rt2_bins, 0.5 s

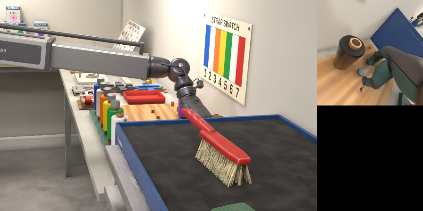R 851 -247 62, 0 0 -100, 34 -94 0, 47, tips 15 17 122, 23 79 122, 6 78 123, -8 32 78, -18 32 70. Base. Camera 332 -1589 589, 26 92 -28, 96 -26 4

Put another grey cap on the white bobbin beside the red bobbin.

0 129 127 121 128 129 130 127 128 128 128 128 128 128 128 128 128 128 128 128 128 128 128 128 128 128
